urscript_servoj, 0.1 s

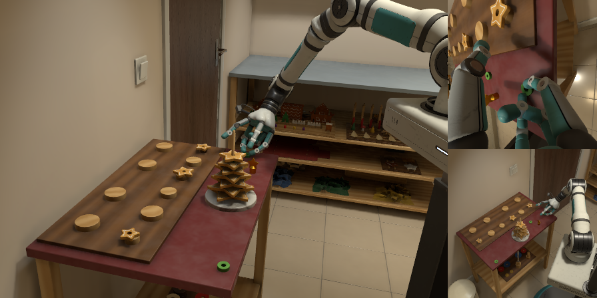R joints 70 71 69 -137 -64 -102, 404 -495 24, 50 42 -75, -85 6 -53, 71, tips 0 -93 146, 15 -5 147, -12 -17 93, -10 13 148, -86 -28 147. Torso joints 793. Base. Camera 684 790 566, -14 -91 -38, -99 14 4
servoj([1.2234, 1.2385, 1.2008, -2.3882, -1.1240, -1.7757])
rq_move(141)
set_thumb([0.000, -0.093, 0.146])
set_index([0.015, -0.005, 0.147])
set_middle([-0.012, -0.017, 0.093])
set_ring([-0.010, 0.013, 0.148])
set_little([-0.086, -0.028, 0.147])
set_torso([0.793])
set_base([0.000, 0.000, 0.0000])

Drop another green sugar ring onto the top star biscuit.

rq_move(143)
set_index([0.012, -0.004, 0.145])
set_ring([-0.008, 0.010, 0.146])
set_little([-0.085, -0.028, 0.147])
